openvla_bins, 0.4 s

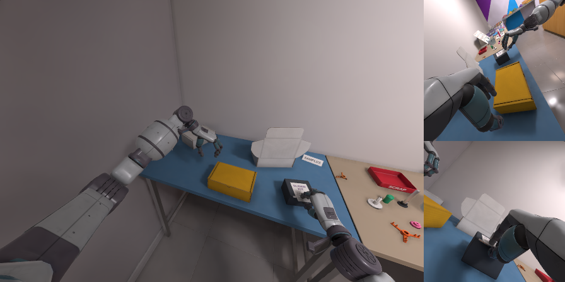R 422 264 662, 11 16 98, 9 -98 15, 5, tips 22 43 154, 30 69 156, 6 69 156. L -16 71 815, 6 84 53, -100 2 9, 56, tips 21 -20 153, 29 -96 155, 6 -96 154. Base. Head 15 33. Camera 1547, 0 -84 -54

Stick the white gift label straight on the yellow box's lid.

129 128 128 129 128 128 0 128 130 127 128 125 127 128 127 127 128 128 128 128 128 128 119 128 128 128 128 128 128 128 128 128 128 128 128 128 128
